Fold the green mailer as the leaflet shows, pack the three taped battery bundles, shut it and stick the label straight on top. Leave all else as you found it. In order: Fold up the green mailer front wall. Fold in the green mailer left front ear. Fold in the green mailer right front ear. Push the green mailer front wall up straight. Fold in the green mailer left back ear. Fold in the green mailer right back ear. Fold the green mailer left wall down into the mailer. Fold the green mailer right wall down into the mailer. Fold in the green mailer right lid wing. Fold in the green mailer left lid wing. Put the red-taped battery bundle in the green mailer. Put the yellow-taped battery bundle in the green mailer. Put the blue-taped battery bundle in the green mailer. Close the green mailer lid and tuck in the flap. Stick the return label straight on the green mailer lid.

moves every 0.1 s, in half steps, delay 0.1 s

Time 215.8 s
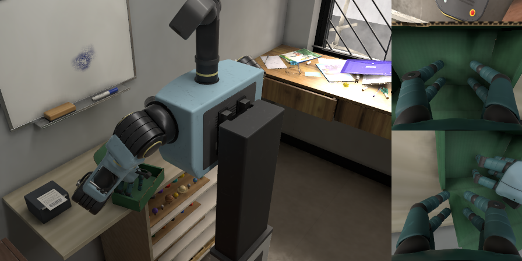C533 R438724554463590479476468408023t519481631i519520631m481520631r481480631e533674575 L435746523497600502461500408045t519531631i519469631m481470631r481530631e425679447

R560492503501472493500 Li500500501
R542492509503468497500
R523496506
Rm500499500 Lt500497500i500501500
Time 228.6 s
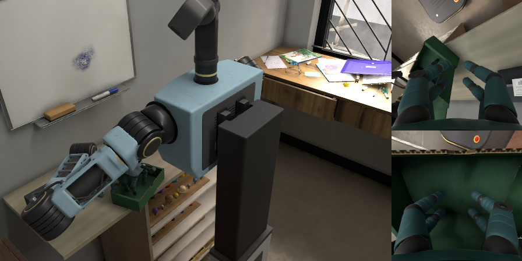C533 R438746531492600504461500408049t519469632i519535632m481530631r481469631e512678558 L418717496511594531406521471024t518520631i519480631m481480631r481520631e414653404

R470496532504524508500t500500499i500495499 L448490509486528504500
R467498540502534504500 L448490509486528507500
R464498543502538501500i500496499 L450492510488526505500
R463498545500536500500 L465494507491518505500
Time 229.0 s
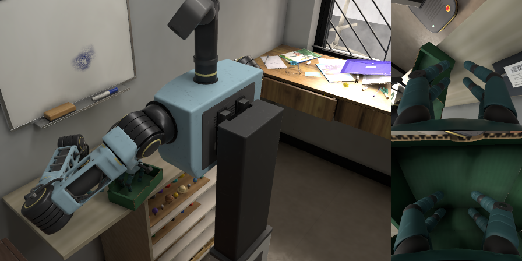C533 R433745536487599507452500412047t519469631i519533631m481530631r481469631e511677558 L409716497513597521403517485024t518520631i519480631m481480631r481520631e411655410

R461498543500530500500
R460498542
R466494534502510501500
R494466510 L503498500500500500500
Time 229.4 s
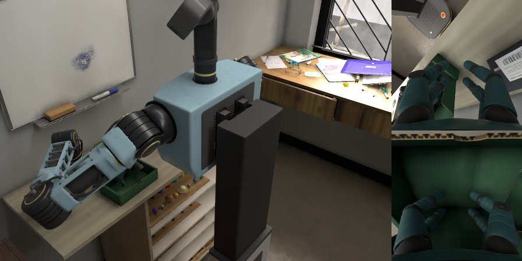C533 R426745543489599510437500422045t519469631i519531631m481530631r481469631e506675556 L404715498513598516401514492024t518520631i519480631m481480631r481520631e410656414

R527436481
R556416458
R573414447
R585418454497496500500
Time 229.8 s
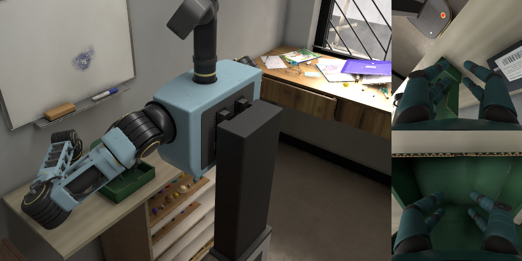C533 R427737542488599510436500423045t519469631i519531631m481530631r481469631e507675558 L404715498513598516401515493024t518520631i519480631m481480631r481520631e410656414

R590424473496492499500
R592440514493482496500
R593456554490474497500
R593466583487468497500
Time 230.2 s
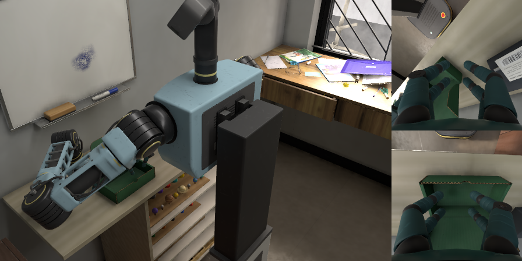C533 R441724537487599508439498421045t519469631i519531631m481530631r481469631e517676565 L404715498513598516401515492024t518520631i519480631m481480631r481520631e410656414

R591472594487464497500
R581474591488460498500
R567480582490456499500
R550484571493452502500
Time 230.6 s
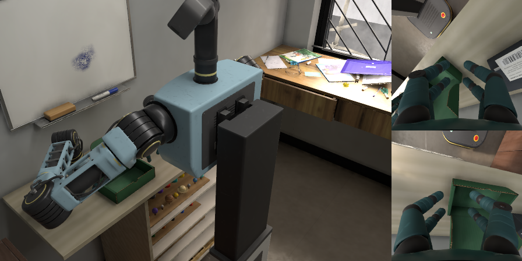C533 R455719551487599499455493411045t519469631i519531631m481530631r481469631e534672577 L404715498513598516401515492024t518520631i519480631m481480631r481520631e410656414

R538488563495452503500
R529490558493452505500
R528492557493452505500
R526492556495450506500
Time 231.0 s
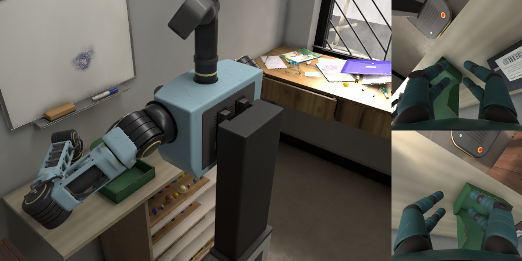C533 R462717562487599491481489403045t519469631i519531631m481530631r481469631e544665583 L404715498513598516401515492024t518520631i519480631m481480631r481520631e410656414

R525492552496454505500
R518492538497466503500
hold
hold
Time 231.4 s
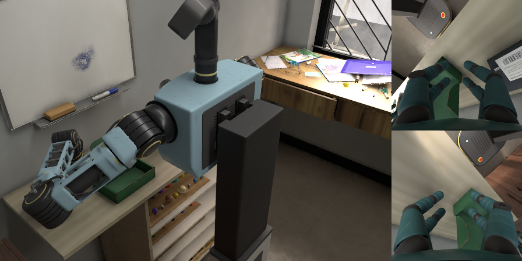C533 R465716570487598485507486401045t519469631i519531631m481530631r481469631e549661586 L404715498513598516401515492024t518520631i519480631m481480631r481520631e410656414

R503500500
hold
hold
hold
hold
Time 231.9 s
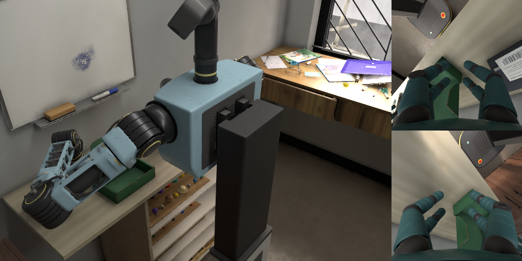C533 R466715571487598484510485402045t519469631i519531631m481530631r481469631e549660586 L404715498513598516401515492024t518520631i519480631m481480631r481520631e410656414

R501490498e499488502 L501490498e497490503
R501472498e499472502 L501472498e497472503
R501452498e500454503 L501452498e497456503
R503438500e499446502 L501438498e497446503
R503434500e499444502 L503434500e497444503
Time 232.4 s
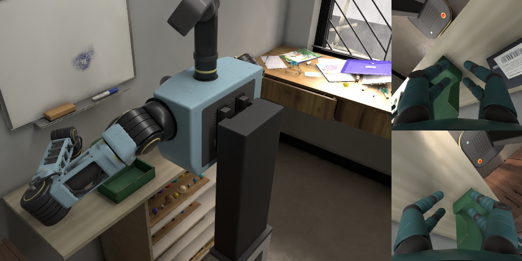C533 R466712571487598484510485402045t519469631i519531631m481530631r481469631e549657586 L404712498513598516401515492024t518520631i519480631m481480631r481520631e410653414

R501438498e500446500 L503438500e499444502
R501452498e498448499 L501452498e500448503
R501472498e500464497 L501472498e502464504
hold
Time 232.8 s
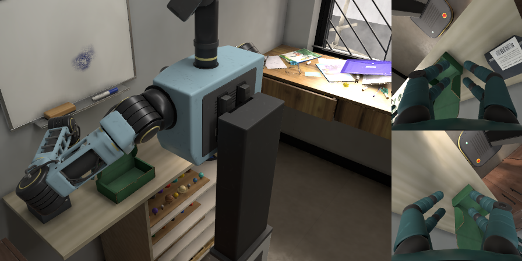C533 R466702571487598484510485402045t519469631i519531631m481530631r481469631e549647587 L404701498513598516401514492024t518520631i519480631m481480631r481520631e409643414

hold
hold
hold
L501460498
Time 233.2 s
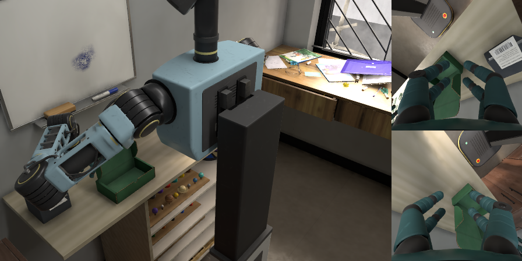C533 R466700571487598484510485402045t519469631i519531631m481530631r481469631e549645586 L404700498513598516401515492024t518520631i519480631m481480631r481520631e410641414

L501424498
L501394498
L504386498
L503382500
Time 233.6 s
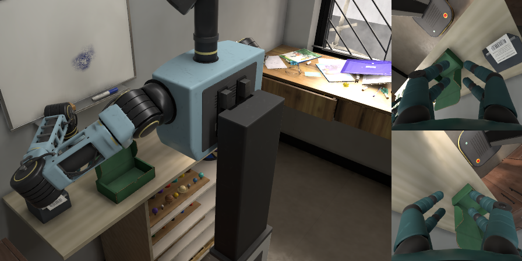C533 R466700571487598484510485402045t519469631i519531631m481530631r481469631e549645586 L404689498513598516401514492024t518520631i519480631m481480631r481520631e408638413

L501388498
L501420498
L501456498
L504484498
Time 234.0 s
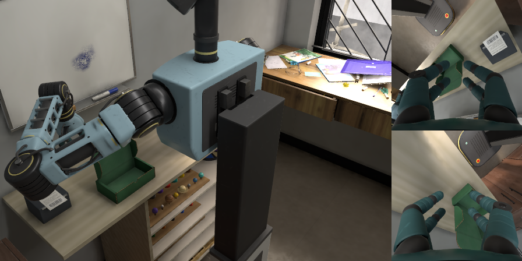C533 R466700571487598484510485402045t519469631i519531631m481530631r481469631e549645586 L404673498513598516401514492024t518520631i519480631m481480631r481520631e406634414

hold
hold
hold
B500500498
L501498498 B500500492
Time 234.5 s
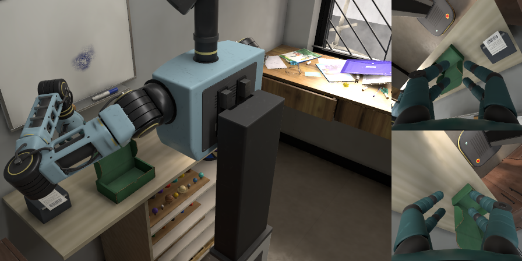C533 R466700571487598484510485402045t519469631i519531631m481530631r481469631e549645586 L404671498513598516401515492024t518520631i519480631m481480631r481520631e405633415

B500500484
B500500475
B500499466
B499499457
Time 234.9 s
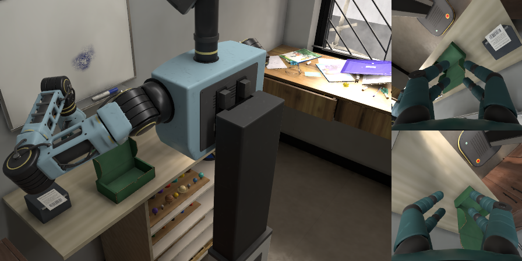C533 R471700574487598485504485401045t519469631i519531631m481530631r481469631e554645585 L405671504514598515401515498024t518520631i519480631m481480631r481520631e403633419

B499499449
B500499442
B500498437
B499498431
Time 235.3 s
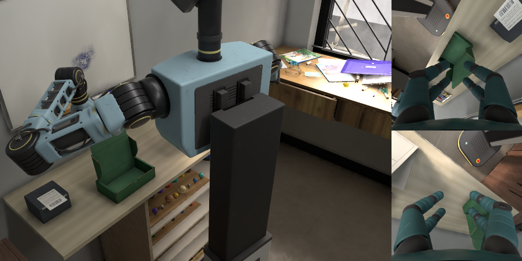C533 R488700580484598487489485402045t519469631i519531631m481530631r481469631e570645578 L412671521516598513402515513024t518520631i519480631m481480631r481520631e397633436

B499498426
B499499421
B499498418
B499498416
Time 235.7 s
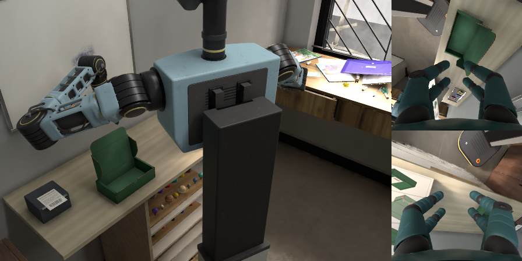C533 R513700584482598491468485407045t519469631i519531631m481530631r481469631e592645565 L426671543519598509407515534024t518520631i519480631m481480631r481520631e393633463

B500498416
B500499415
B499498416
B499498418
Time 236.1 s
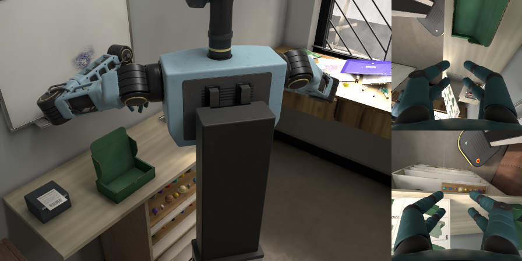C533 R541700582480598496446485417045t519469631i519531631m481530631r481469631e613645544 L447671564520598504419515556024t518520631i519480631m481480631r481520631e395633494

R501498496502500501500 B499498421
B499499424
B499499428
B500499433
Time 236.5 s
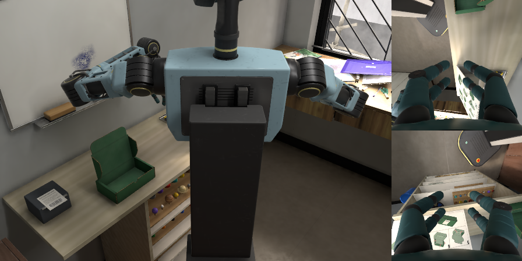C533 R566700573479598501428485432045t519469631i519531631m481530631r481469631e628645519 L470671577521598499434514573024t518520631i519480631m481480631r481520631e404633522

B500498440
B500498447
B500499455
B500500462
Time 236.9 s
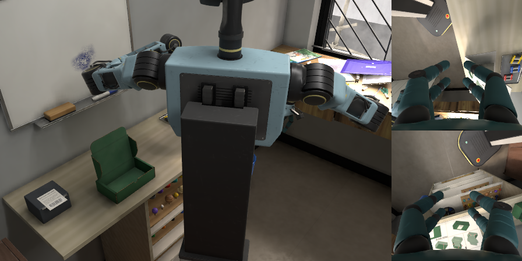C533 R583700564480598504418485445045t519469631i519531631m481530631r481469631e635645499 L490671584520598496447515584024t518520631i519480631m481480631r481520631e415633542

B499500471
B499499480
B500499489
B502500494
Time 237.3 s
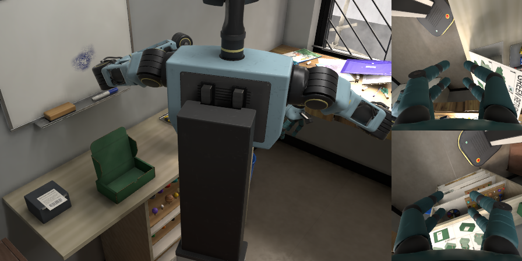C533 R590700558480598506414485452045t519469631i519531631m481530631r481469631e637645488 L498671585520598494454514587024t518520631i519480631m481480631r481520631e422633550

B508501492
B517501485
B527502477
B536502469
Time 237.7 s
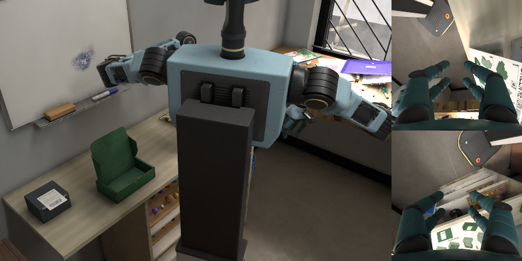C533 R594700559481598507412486455045t519469631i519531631m481530631r481469631e638645488 L503671590520598494457514589024t518520631i519480631m481480631r481520631e425633557

B543502462
B549502457
B552502454
B554502452
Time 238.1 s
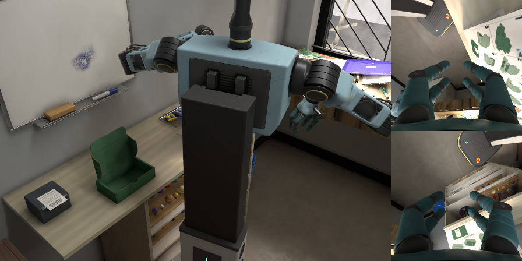C533 R609700570481598509407485465045t519469631i519531631m481530631r481469631e644645492 L522671610519598491467515593024t518520631i519480631m481480631r481520631e439633583

B553502452
B551502454
B547502458
B542502463
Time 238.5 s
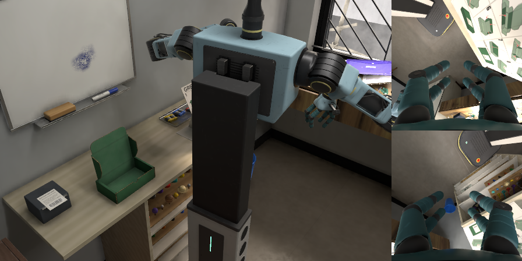C533 R628700578483598511404485478045t519469631i519531631m481530631r481469631e652645495 L547672630518598489480515597024t518520631i519480631m481480631r481520631e462633614

B534502470
B525501477
B516501486
hold
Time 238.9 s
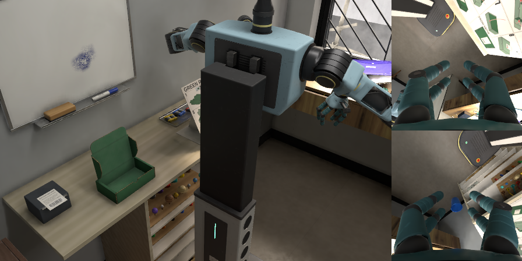C533 R640701581483598513402485486045t519469631i519531631m481530631r481469631e658645497 L564672640517598487488515598024t518520631i519480631m481480631r481520631e479633633

hold
hold
hold
hold
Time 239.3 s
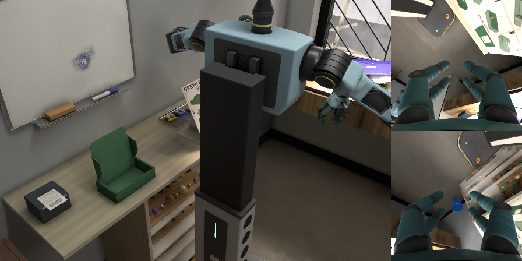C533 R640700581484598513402486486045t519469631i519531631m481530631r481469631e658645498 L564671639517598488489514598024t518520631i519480631m481480631r481520631e481633635

L496502505500498500500t500501500i500499500m500499500r500501500
L459500515500488503500t500513500i500487500m500487500r500513500
L414498528502478507500t500518500i500482500m500482500r500518500
L380498541502468510500
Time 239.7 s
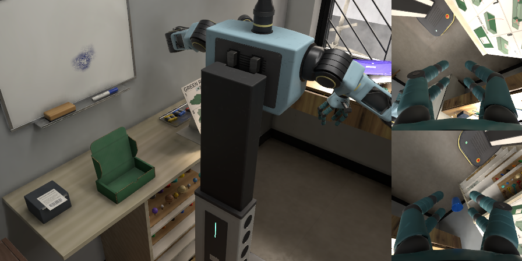C533 R640701581483598513402485486045t519469631i519531631m481530631r481469631e658645498 L562672641516598488485514598035t518526632i519475631m481475631r481525631e479632635

L366498545502464510500m500490500
L365498549502464510500r500505500
L367498550504464511500
L371498551504464511500t500501500
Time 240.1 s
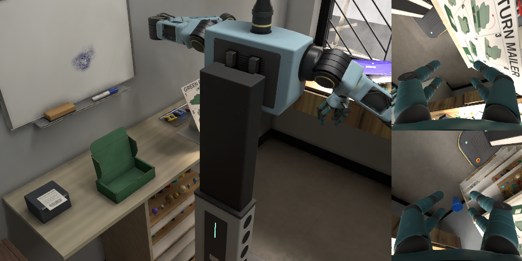C533 R640700581484598513402485486045t519469631i519531631m481530631r481469631e658645498 L540672649514599492466512593059t518538631i519463631m481462631r481537631e463616628

L373498555504464511500
L377500564504462511500
L380504575503462513500
L391508586503462513500
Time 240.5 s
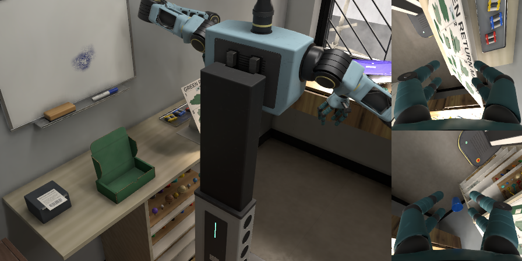C533 R640700581484598513402485486045t519469631i519531631m481530631r481469631e658645498 L519672659509600496446508584060t518538631i519462631m481462631r481538631e455595619

L401512597503464513500
L410522602504464511500
L417534600504466511500
L434564585504472508500
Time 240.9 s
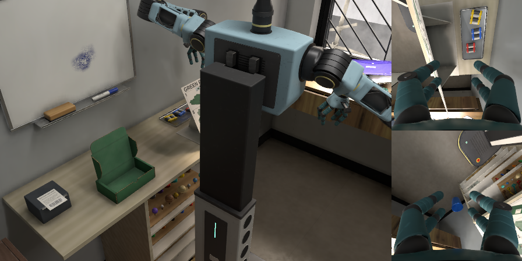C533 R640700581484598513402485486045t519469631i519531631m481530631r481469631e658645498 L503674675504600498430504571060t518538631i519462631m481462631r481538631e455594619

L452592567502478507500
L474618544
L491632526
L503640515503498503500
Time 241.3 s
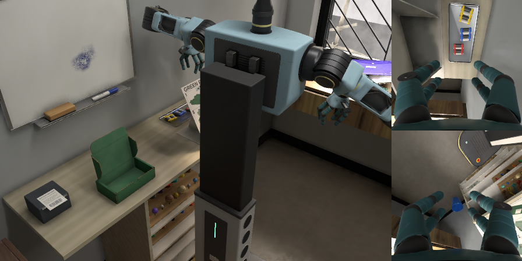C533 R640700581484598513402486486045t519469631i519531631m481530631r481469631e658645498 L495689687501600499422502562060t518538631i519462631m481462631r481538631e458606624

L508642509
L507644504
L507644501
L505644497
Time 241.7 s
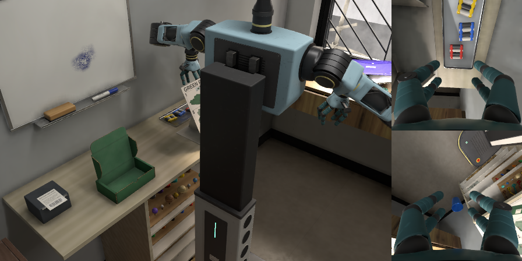C533 R640700581484598513402486486045t519469631i519531631m481530631r481469631e658645498 L495712689500600499421501562060t518538631i519462631m481462631r481538631e463623627

L507636495
L506598492
L506554492
hold
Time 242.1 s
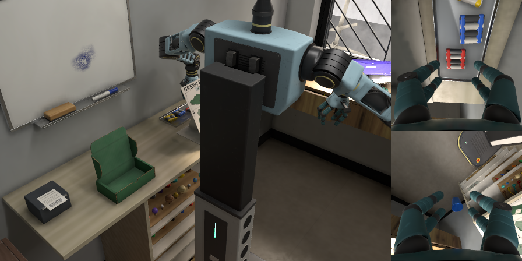C533 R640700581484598513402486486045t519469631i519531631m481530631r481469631e658645498 L495732690500600499421501562060t518538631i519462631m481462631r481538631e472638627

hold
hold
hold
hold
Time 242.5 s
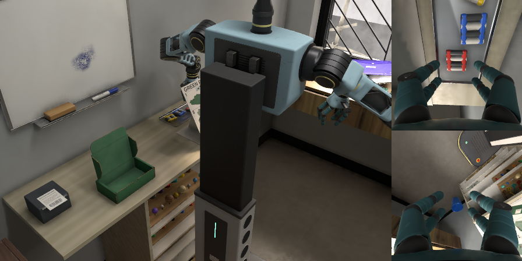C533 R640700581484598513402485486045t519469631i519531631m481530631r481469631e658645498 L496734689500600500421500562060t518538631i519462631m481462631r481538631e473639627

hold
L504498498
hold
hold
hold
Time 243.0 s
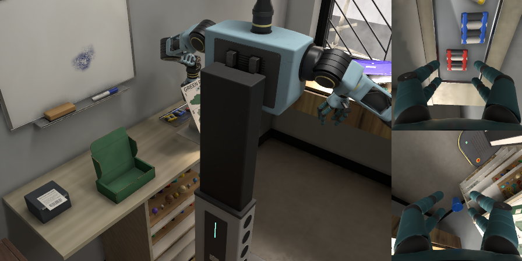C533 R640700581484598513402485486045t519469631i519531631m481530631r481469631e658645498 L496734689500600500421500562060t518538631i519462631m481462631r481538631e473639627

L499516494505500504500i500501500m500501500r500499500
L498534490508500509500t500496499i500507499m500507499r500493499
L497548487509500511500t500500499i500501500m500501500r500499500
L496548489509500511500t500495499i500508499m500508499r500493499
L498542493t500500501i500498500m500498500r500501500
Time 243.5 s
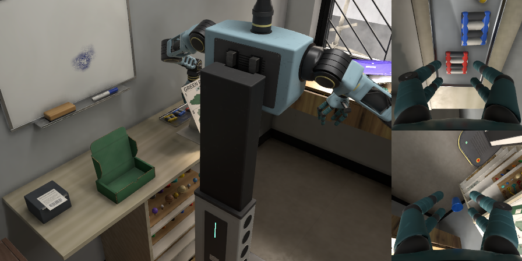C533 R640700581484598513402485486045t519469631i519531631m481530631r481469631e658645498 L496738689496600503422496562055t518536631i519465631m481465631r481535631e474641627

L499534494
L499522494
Lt500501500
L500502497r500501500
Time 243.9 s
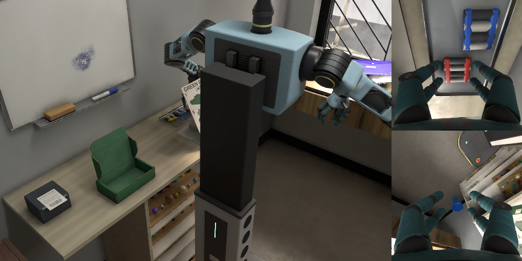C533 R640700581484598513402485486045t519469631i519531631m481530631r481469631e658645498 L495745688494600505422492562056t518536632i519465631m481464631r481535631e477645626

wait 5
L498498499
hold
hold
hold
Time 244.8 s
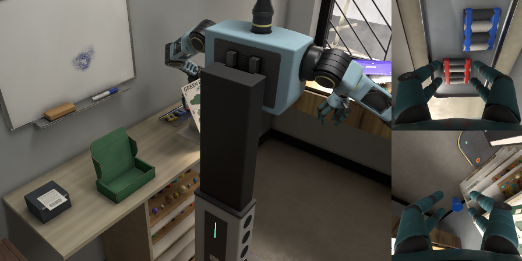C533 R640700581484598513402485486045t519469631i519531631m481530631r481469631e658645498 L495745688494600505422492562057t518537631i519464631m481464631r481536631e478645626

Lt500495499i500505500m500505500r500495500
Lt500495499
Lt500495500r500495500
Lt500495500i500505500m500505500r500495500
Lt500497500
Lt500491498i500514497m500514497r500485497
Lt500485497i500524494m500524494r500476494
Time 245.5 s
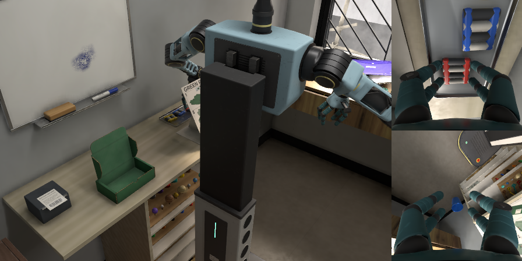C533 R640700581484598513402485486045t519469631i519531631m481530631r481469631e658645498 L495745688494600505422492562047t518531631i519468631m481468631r481531631e478645626

Lt500484496i500526493m500526493r500474492
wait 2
L498452496r500476493
L495406493
L484372479
L469368459500498500500
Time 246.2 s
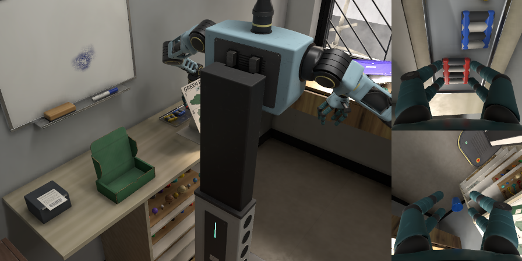C533 R640700581484598513402485486045t519469631i519531631m481530631r481469631e658645498 L495740688493600506422491562045t518530630i519469631m481469631r481530631e473641626

L450388432498492499500
L437414411497486497500
L426448392495476496500
L421472382494468495500e479370485
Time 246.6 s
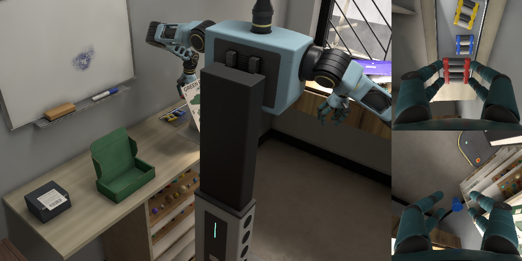C533 R640700581484598513402485486045t519469631i519531631m481530631r481469631e658645498 L488721680493600507420491559045t518530630i519469631m481469631r481530631e460619625

L417488378494462495500e492392485
L414494376495460493500
L412498374495460493500
L412498374497460495500
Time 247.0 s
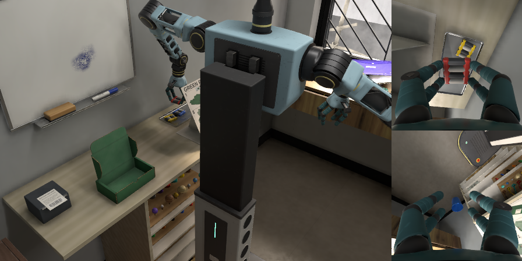C533 R640700581484598513402485486045t519469631i519531631m481530631r481469631e658645498 L475718661495600504410494543045t518530630i519469631m481469631r481530631e457599622

L412500374497460495500
L414498376497458495500
L423500373495458496500
L436500377497456497500
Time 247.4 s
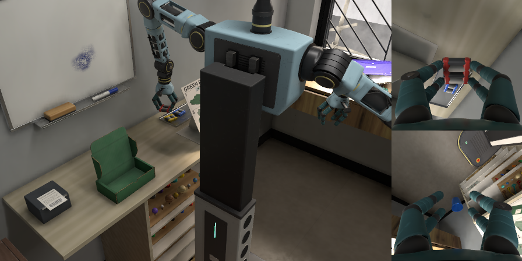C533 R640700581484598513402485486045t519469631i519531631m481530631r481469631e658645498 L461718641498600502402498522045t518530630i519469631m481469631r481530631e458590620

L460502389497460497500e527494527
L484502406498464499500e536504541
L501502420498470499500e535512539
L513504419499468502500e524516530
